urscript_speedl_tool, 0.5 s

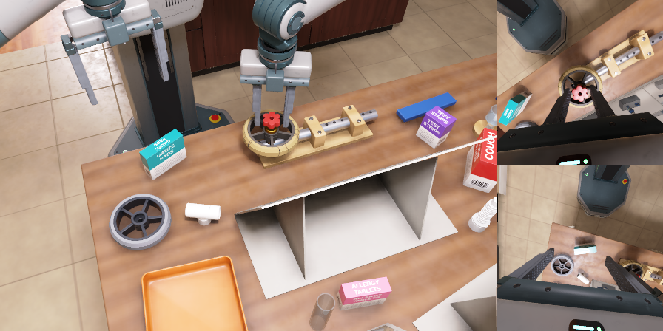R -225 569 613, 0 100 0, 89 0 46, 128. L 48 690 636, -1 100 1, 100 1 -6, 48. Camera 806, 0 80 60, 100 0 0

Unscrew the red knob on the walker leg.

speedl(in_tool([0.000, 0.000, 0.000, 0.00, 0.00, 0.00]), a=5) # right
rq_move(0) # right
speedl(in_tool([-0.001, 0.001, 0.000, -0.01, 0.00, 0.01]), a=5) # left
rq_move(255) # left
